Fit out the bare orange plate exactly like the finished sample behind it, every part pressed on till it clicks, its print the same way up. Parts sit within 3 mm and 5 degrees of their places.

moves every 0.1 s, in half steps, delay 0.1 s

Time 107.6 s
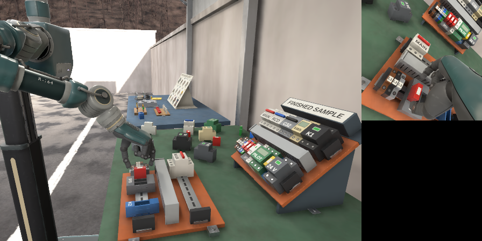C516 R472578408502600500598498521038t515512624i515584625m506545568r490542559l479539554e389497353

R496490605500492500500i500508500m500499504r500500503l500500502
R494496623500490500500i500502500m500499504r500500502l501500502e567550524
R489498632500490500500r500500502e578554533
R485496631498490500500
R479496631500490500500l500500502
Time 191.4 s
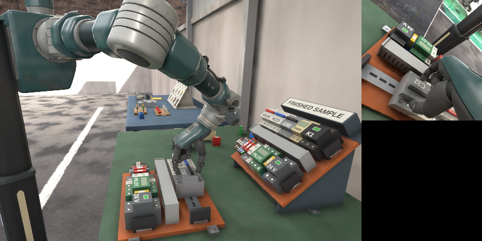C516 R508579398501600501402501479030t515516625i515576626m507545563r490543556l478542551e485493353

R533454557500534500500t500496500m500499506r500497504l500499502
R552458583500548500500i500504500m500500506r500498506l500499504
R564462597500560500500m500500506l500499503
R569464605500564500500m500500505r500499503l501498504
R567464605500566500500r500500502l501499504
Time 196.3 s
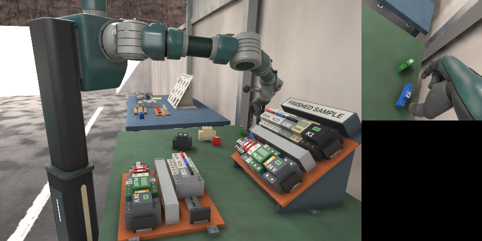C516 R594576520500600501494499600037t515511625i514582626m507544574r490540566l478539560e551498435

R496514500t500505500i500495500
R496528500t500510500i500489500
R498540498t500503500i501497500
R498542498t500509499i501491499m500500498r500501498l501501498
R496538498t500502500i500496500m499500500r500501500l501500500
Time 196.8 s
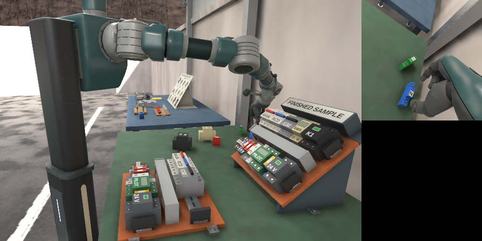C516 R594581520500600501494499600026t515518625i515575626m507544574r490540566l478539560e550502437

R496528500t500503500
R496514500t500503500i500496500m500500501r500500501
R496504498t501511498i501489497m500500498r500500498l500500498
Rt500501500i500501500m500500501r500499500l499500500
Rr500500501l500500501
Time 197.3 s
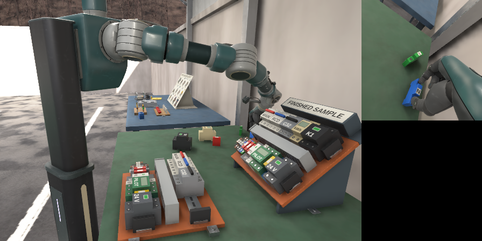C516 R594588520500600501494499600015t515525624i515566625m506544573r490541566l479539559e549506439

Rr500500501l500500501
hold
hold
R496496500
hold
R496496498
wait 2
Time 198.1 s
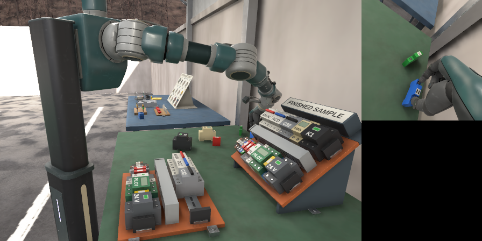C516 R594588520500600501494499600020t515523624i515571626m506544574r490540566l478539560e549506439

R496500498t500506500i500494500
R496504496498498498500i500489500
Rt500505500i500494500
Rt500504500i500494500
Rt501504499i501495498
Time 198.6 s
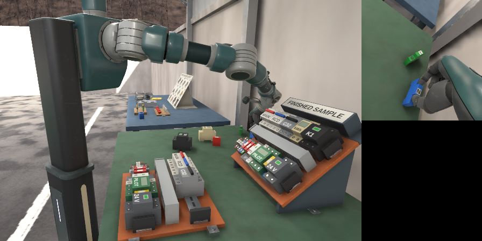C516 R594588520501600500493500600012t515527625i515564626m506544574r490540566l478539560e549506439

Rt501510497i502488496m500500497r500500498l501501498
Rt502517495i503483494r500500497
Rt501518495m500500497r500500497l501500497
R496494498i502483495m500500497r500500497l500500497
R497476494m500500497r500500497
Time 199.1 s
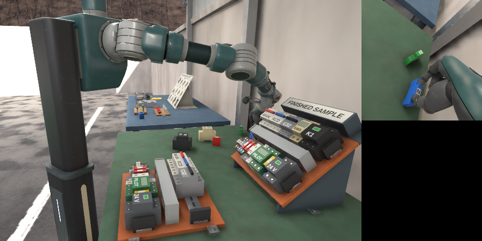C516 R594589519501600500493500600009t515529624i516562625m506544571r490540563l479539557e549506439

R500458484500502500500t502517495i502483494m500500497r500500497l500500498
R505444459500504500500m500500497r500500497l501501498
R512442430500506500500
R517440407500508500500m500500497r500501497l500501498
R514442398500510502500
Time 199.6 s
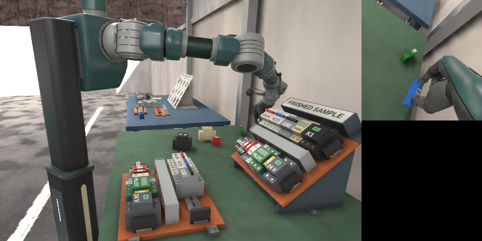C516 R596577509501600500496500600009t515529624i515562625m506544567r490540559l479541554e551500428

R499452402500512502500m500500497l500500498e491468406
R482466414500512500500
R461482440500512500500m500501498r500501499l500501499
R444496466500510500500
R423506493500512500500
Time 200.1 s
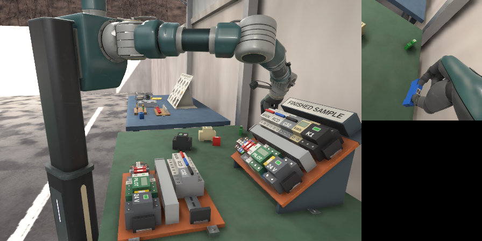C516 R593568487501600501507499600010t515529624i515562625m506545563r490541557l478541551e548492403

R404512509500512502500r499502499
R394516526500512502500
R398518536500510500500
R417514534500506500500
R444508523500504500500
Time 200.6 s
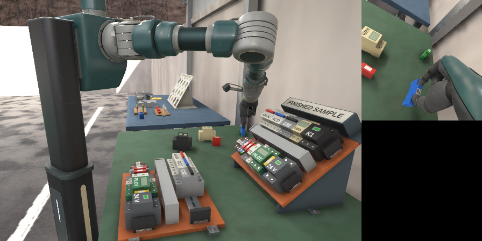C516 R568573493501600501516499599010t515529624i515562625m506545563r490543556l478542551e545492396

R471504511
hold
hold
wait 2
B500501499
B498506493
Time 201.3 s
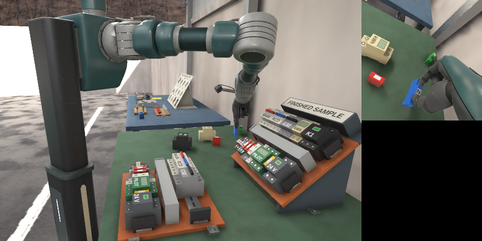C516 R565573495501600501517499599010t515529624i515562625m506545563r490543556l478542551e545492397

B494515482
B489527469
B486538456
B483548445
B481555437
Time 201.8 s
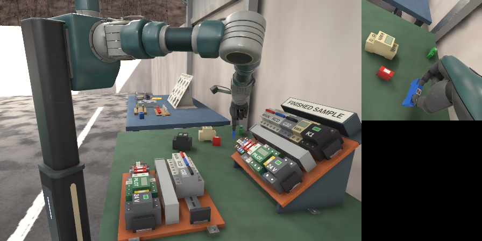C516 R559573486501600501525499597010t515529624i515562625m506545563r490543556l478542551e531492389

B479561431
B479564427
B479565425
B480563427
B480559431
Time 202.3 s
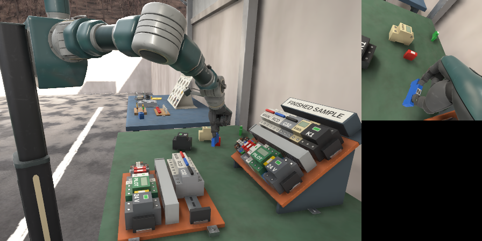C516 R534573462501600501548499587010t515529624i515562625m506545563r490543556l478542551e484492375

B482554437
B484547446
B487538456
B490527468
R500500500 B494516480
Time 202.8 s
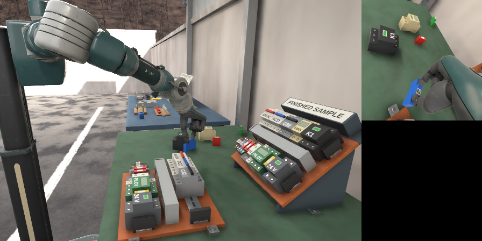C516 R510573447501600501566499575010t515529624i515562625m506545563r490543556l478542551e442492373

hold
hold
hold
hold
hold
